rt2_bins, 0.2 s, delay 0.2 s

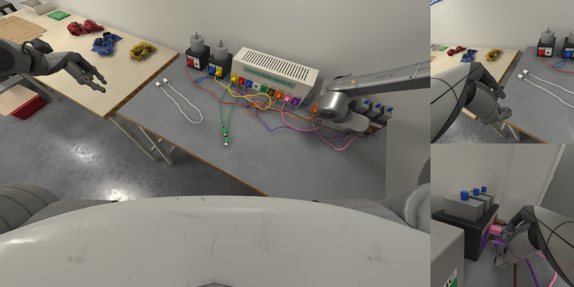R 479 -595 857, 23 -43 -87, -52 -81 26, 1, tips 18 39 122, 20 64 124, 7 49 67, -11 47 60. L 529 390 1050, 9 -33 -94, -97 -26 0, 11, tips 15 -31 135, 17 -70 136, 7 -47 81, -11 -43 72. Base. Head 0 62. Camera 119 0 1390, 47 0 -88, 0 -100 0

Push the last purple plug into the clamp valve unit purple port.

0 131 127 128 127 128 129 255 128 128 128 128 128 128 128 128 128 128 128 128 128 128 128 128 128 128 228 128 128 128 128 128 128 128 128 128 128 128 128 128 128 128 128 128
